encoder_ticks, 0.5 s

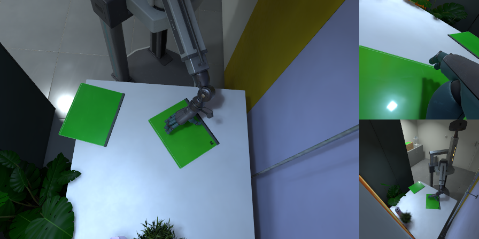R joints 18 62 47 -48 -59 127, 516 -282 779, 28 -14 -95, -41 -91 2, 93, tips 15 -37 105, 21 130 99, 4 132 103, -13 132 99, -32 124 77. Torso joints 707. Camera 736 -682 2030, -20 31 -93, 68 72 9
2256,2758,47,1503,1372,3488,93,15,-37,105,21,130,99,4,132,103,-13,132,99,-32,124,77,707

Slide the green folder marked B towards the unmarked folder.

2259,2721,68,1488,1391,3526,93,15,-36,105,21,131,99,4,132,104,-13,132,100,-32,125,76,707
